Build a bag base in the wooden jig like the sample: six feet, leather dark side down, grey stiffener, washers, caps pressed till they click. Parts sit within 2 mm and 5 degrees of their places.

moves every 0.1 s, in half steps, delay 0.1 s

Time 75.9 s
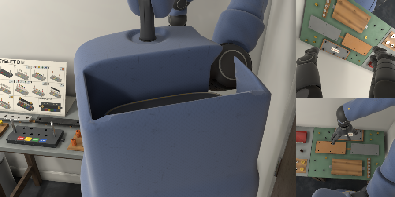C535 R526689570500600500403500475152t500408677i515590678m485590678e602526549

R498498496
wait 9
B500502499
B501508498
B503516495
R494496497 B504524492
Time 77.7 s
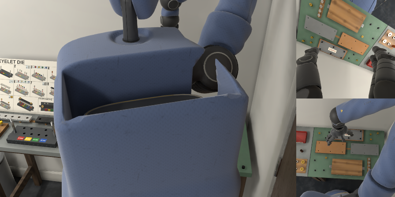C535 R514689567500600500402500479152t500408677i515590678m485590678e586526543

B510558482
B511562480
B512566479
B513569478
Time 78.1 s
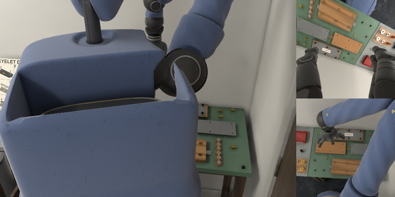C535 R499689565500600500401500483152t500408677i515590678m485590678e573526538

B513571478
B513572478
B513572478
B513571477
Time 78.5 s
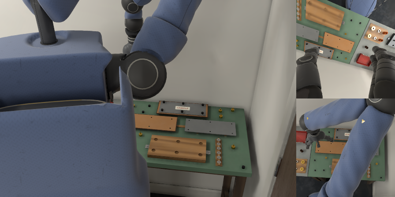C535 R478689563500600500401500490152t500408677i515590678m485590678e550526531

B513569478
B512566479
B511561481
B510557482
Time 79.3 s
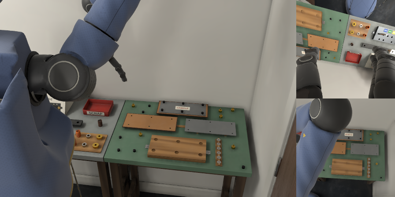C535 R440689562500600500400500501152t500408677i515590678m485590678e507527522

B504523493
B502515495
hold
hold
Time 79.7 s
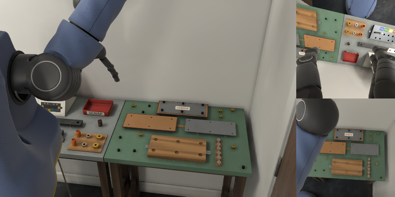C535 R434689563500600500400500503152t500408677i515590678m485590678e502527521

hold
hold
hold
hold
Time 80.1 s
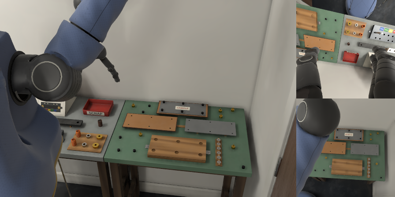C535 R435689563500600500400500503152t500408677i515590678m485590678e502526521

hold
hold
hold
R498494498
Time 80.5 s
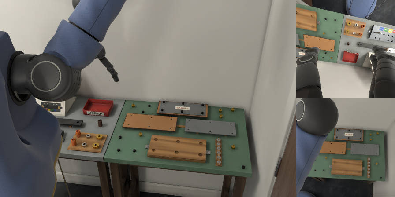C535 R434689563500600500400500503152t500408677i515590678m485590678e501526521

R496482498e504490502
R496466498e504472502
R496450498e506460497
R498446496e507458493
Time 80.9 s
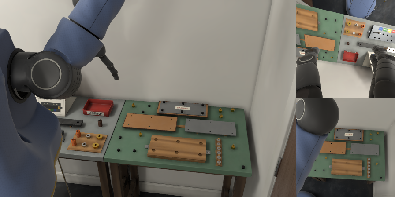C535 R434686563500600500400500503152t500408677i515590678m485590678e501523521

R498448496e508458495
R498452496e506460499
R498456498e504464504
R498468498e505470510
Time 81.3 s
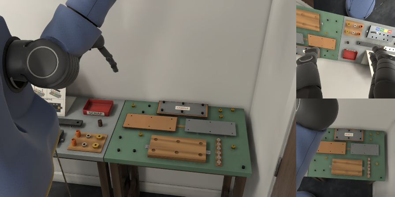C535 R434675563500600500400500503152t500408677i515590678m485590678e501513520

R498484498e505486510
hold
hold
hold
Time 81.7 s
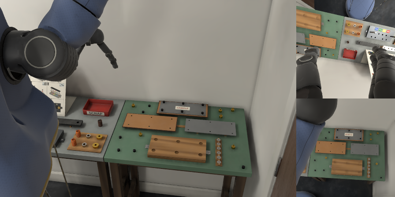C535 R434671563500600500400500503152t500408677i515590678m485590678e501508522

hold
hold
R498496498
R500496502
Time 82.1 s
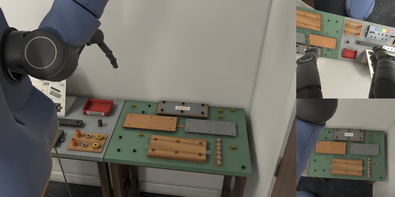C535 R434671563500600500400500503152t500408677i515590678m485590678e501508521

R507494507502500500500
R513494511504500500500
R517492512504500500500
R522490516504500500500
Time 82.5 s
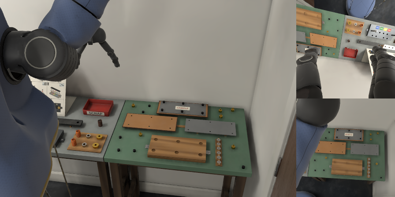C535 R437671565500600501400500503152t500408677i515590678m485590678e503509520

R526488519506500499500e534514480
R533488523506500499500
R539488526508502499500
R545486529508502499500e541516470
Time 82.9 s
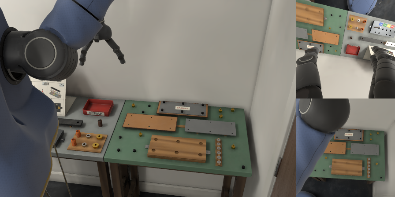C535 R445669571500600506400500504152t500408677i515590678m485590678e510510514

R549486529508500497500e545520469
R555486528508500497500e547522465
R561486530510502497500e546522463
R565486529510502497500e550524459
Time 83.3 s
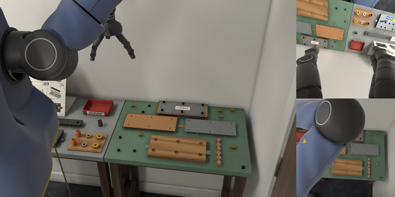C535 R457666577501599511400500504152t500408677i515590678m485590678e519514507

R571486527510502497500e552530456
R575488524508502497500e554534454
R581492522508502495500e554536456
R584494519508500495500e552538454
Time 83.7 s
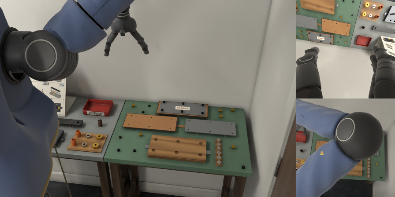C535 R474664583502599517400501506152t500408677i515590678m485590678e530520497

R588496515508500495500e553542450
R592498511508502495500e553548448
R593504506506502495500e553552450
R593508502505500493500e551556452
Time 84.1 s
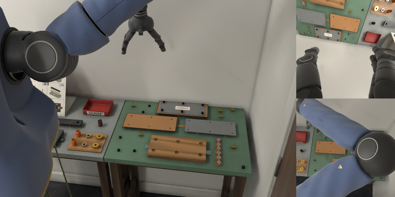C535 R491665586504598521400503506152t500408677i515590678m485590678e538527489

R592514498e549560453
R592518492503500494500e547564451
R591524488e543566451
R589528483500500496500e541570453
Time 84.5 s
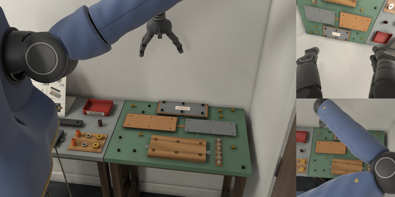C535 R512669586506597523400505505152t500408677i515590678m485590678e548539478

R584534479500498496500e538572458
R580540476497498494500e536574462
R574546472498498496500e534578460
R569550471496498496500e531578465
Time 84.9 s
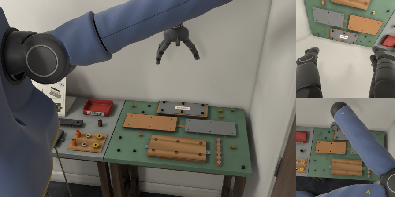C535 R530677581508597522400507504152t500408677i515590678m485590678e557553468

R563552469496496496500e527580467
R557558468496496496500e523580471
R549560465494494499500e521582470
R543562465494494499500e517580474
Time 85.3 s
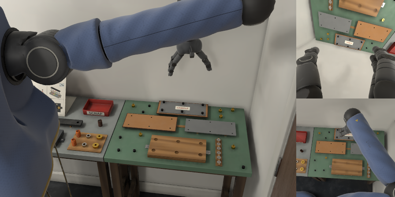C535 R543690575508598519400508500152t500408677i515590678m485590678e562570460

R539564466494494501500e514578476
R533564466494492501500e510574481
R527564467492492501500e508580485
R523562467492492499500e507580487
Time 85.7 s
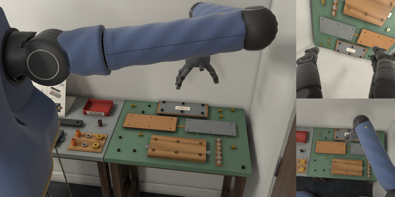C535 R552704568505599514400506494152t500408677i515590678m485590678e565586454

R519562470492490499500e507574489
R517560470494488501500e501572492
R513558470494488501500e499570488
R511552475494490501500
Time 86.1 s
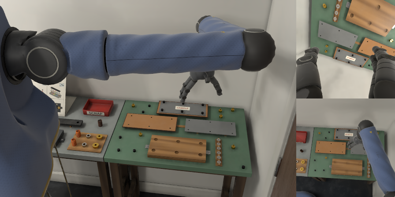C535 R556720562503600509401504485152t500408677i515590678m485590678e566604451

R508550477494490501500e497564494
R504546479494488501500e496554500
R504538483494488501500e496548500
R501536486494490501500
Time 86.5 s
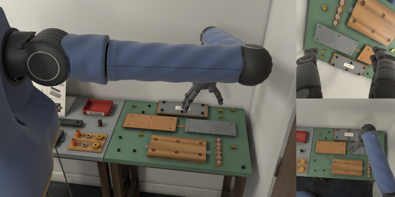C535 R558729558501600505403502477152t500408677i515590678m485590678e566612450

R501534486496492500500
R499530488496492500500
R499524490496492500500
R497518492498494500500
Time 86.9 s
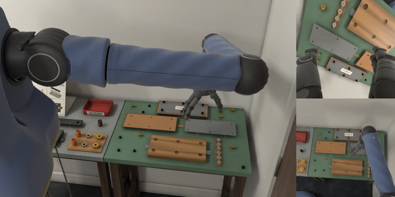C535 R558737556500600501405500470152t500408677i515590678m485590678e565622451

R497514492498496500500
R497508494
R498502496500498498500
hold
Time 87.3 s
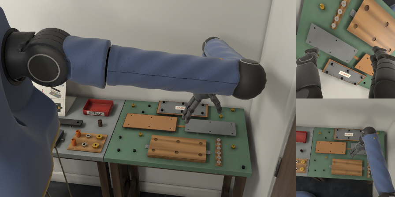C535 R558740555500600500405500468152t500408677i515590678m485590678e564624451

hold
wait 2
R496494496
hold
R496494496
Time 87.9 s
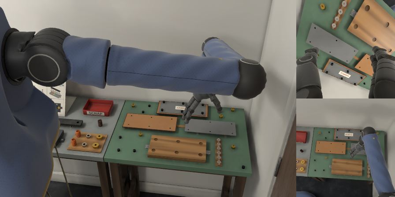C535 R558740555500600500405500468152t500408677i515590678m485590678e564624451

hold
hold
R500496498t500501500i500499500m500499500
R507500505500502500500t500509500i500491500m500491500e497512508
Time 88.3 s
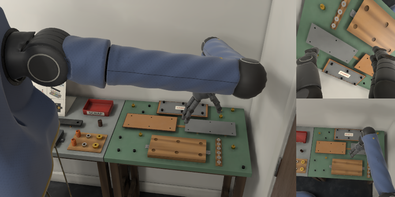C535 R558740555500600500405500468152t500408677i515590678m485590678e565624451

R518504514500504500500t500512500i500488500m500488500e495518515
R529508527502506502500t500511499i500489499m500489499e492536521
R536514532502506502500t500508499i500490499m500490499e491544527
R540514536502508500500t500507500i500489500m500489500e492534535
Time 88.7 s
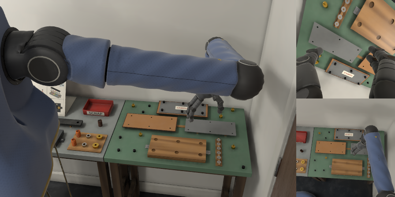C535 R562742559499600501404499471133t500421677i515577678m485577678e564626453

R542512538502508498500t500506500i500488500m500488500e492524539
R542512538504508498500t500506500i500488500m500488500e492522537
R542514536504508498500t500507500i500488500m500488500e492522537
R542514536504508500500t500508500i500488500m500488500e488532539
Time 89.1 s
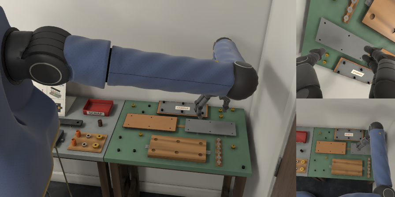C535 R573746568499600502403500477107t500430677i515560678m485560678e562632462

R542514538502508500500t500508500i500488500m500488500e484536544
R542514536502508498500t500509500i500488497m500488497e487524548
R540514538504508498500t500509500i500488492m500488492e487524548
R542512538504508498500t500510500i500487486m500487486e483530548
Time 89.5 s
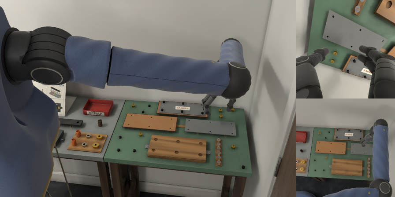C535 R581750575499600503402499482085t500440677i515547676m485547676e560636469

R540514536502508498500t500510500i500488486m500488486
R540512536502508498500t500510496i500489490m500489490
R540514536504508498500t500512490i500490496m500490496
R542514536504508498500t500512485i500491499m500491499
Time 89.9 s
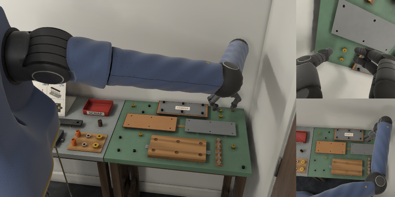C535 R590753584499600504401499488056t500453674i515531661m485531661e557642479

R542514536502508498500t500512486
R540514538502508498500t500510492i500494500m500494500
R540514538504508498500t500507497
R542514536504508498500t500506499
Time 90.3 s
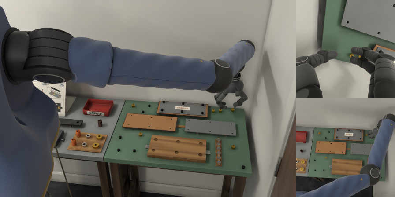C535 R600757592499600506400499493032t500468659i515522660m485522660e551646491

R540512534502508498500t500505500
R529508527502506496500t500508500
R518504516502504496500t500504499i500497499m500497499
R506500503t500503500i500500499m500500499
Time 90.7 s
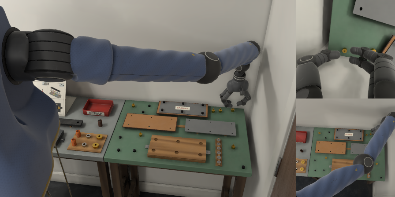C535 R608760599500600507400500498023t500476659i515521660m485521660e544646507

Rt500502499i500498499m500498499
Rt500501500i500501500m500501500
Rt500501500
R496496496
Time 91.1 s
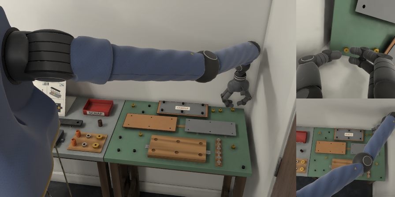C535 R609761600500600507400501498019t500478658i515520660m485520660e543646509

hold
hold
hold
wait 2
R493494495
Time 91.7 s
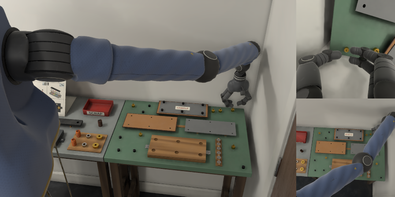C535 R609761600501600507400501498020t500478658i515520660m485520660e543646510

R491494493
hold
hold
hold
